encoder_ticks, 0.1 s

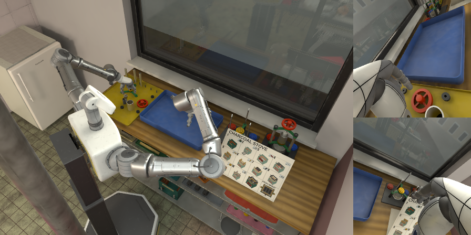R joints 82 66 -41 116 -104 100 -117, 533 -177 1255, 0 0 -100, 100 0 0, 104, tips 9 -10 133, 25 112 135, 6 113 135, -11 113 131. L joints 3 108 -37 119 98 -15 -9, 466 534 954, 0 -1 -100, -90 44 0, 44, tips 12 -9 134, 17 -93 136, 6 -47 80, -11 -43 71. Torso joints 776. Base. Camera -148 -971 2407, 38 55 -74, 82 -58 -1
2979,2801,1583,3372,870,3188,720,104,9,-10,133,25,112,135,6,113,135,-11,113,131,2086,3277,1628,3403,3167,1874,1943,44,12,-9,134,17,-93,136,6,-47,80,-11,-43,71,776,0,0,2048

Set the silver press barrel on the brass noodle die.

2978,2801,1583,3371,870,3188,719,104,9,-10,133,25,112,135,7,113,135,-11,113,131,2068,3201,1605,3375,3014,1886,2024,45,12,-9,134,17,-93,136,6,-47,80,-11,-43,71,776,0,0,2048
